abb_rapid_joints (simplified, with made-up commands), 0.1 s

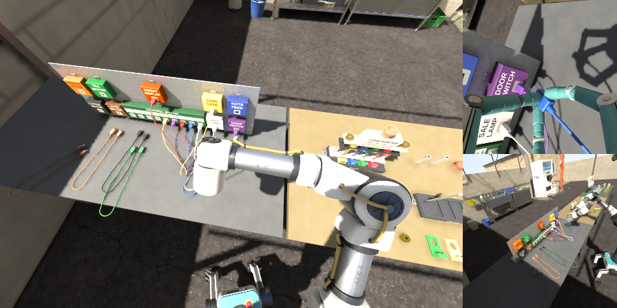R joints 154 21 -108 95 -101 94 99, 740 -101 147, 63 -40 -66, -56 35 -75, 9, tips 0 -5 197, 13 6 199, -12 5 199. Torso joints 84. Base. Camera 402 -15 750, 45 -8 -89, -18 -98 0
MoveAbsJ [154.5,21.2,-108.4,95.4,-101.1,93.8,98.9], v10, fine, tool0;
g_MoveTo 8.6;
Set_thumb [0.0,-4.6,196.8];
Set_index [12.9,5.9,198.7];
Set_middle [-12.2,5.3,198.9];
Set_torso [84.4];
Set_base [0.0,0.0,0.0];

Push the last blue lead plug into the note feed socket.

MoveAbsJ [155.2,24.0,-107.1,90.6,-104.1,86.8,85.0], v400, fine, tool0;
g_MoveTo 7.8;
Set_thumb [0.0,4.7,193.1];
Set_index [-12.1,-3.1,187.7];
Set_middle [12.8,-3.7,187.9];
Set_base [-0.1,0.1,0.0];
